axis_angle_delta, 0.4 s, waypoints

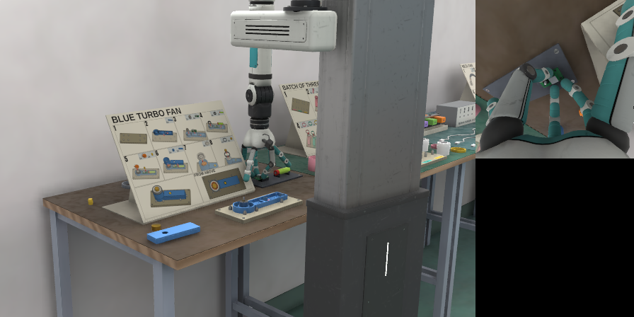R 442 -106 33, 0 0 -100, 97 25 0, 22, tips 0 -18 146, 112 -36 130, 12 16 147, -12 16 147, -113 -37 129. Base. Camera -951 1024 518, 78 -58 -24, -60 -80 1

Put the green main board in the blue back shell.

position: 0.0 0.0 0.0; rotation: -1.00 0.10 -0.01 0.1; gripper: 1.6; thumb: 0.0 0.0 0.0; index: 0.0 0.0 0.1; middle: -0.1 -0.1 -0.1; ring: 0.5 -0.6 0.0; little: 0.0 0.0 0.0
base: 0.0 0.0 0.0
